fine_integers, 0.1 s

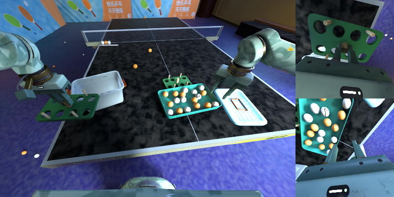R 486 -330 963, 1 0 -100, -66 -75 0, 46. L 417 333 982, 0 -1 -100, -6 100 -1, 19. Base. Head 0 50. Camera 171 1 1300, 64 0 -77, 0 -100 0
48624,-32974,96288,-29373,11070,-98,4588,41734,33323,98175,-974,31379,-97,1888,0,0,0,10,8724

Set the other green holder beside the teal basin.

48678,-33045,96238,-29372,11040,-104,4588,41791,33269,98223,-973,31388,-77,7,1829,-5096,1168,5,8723
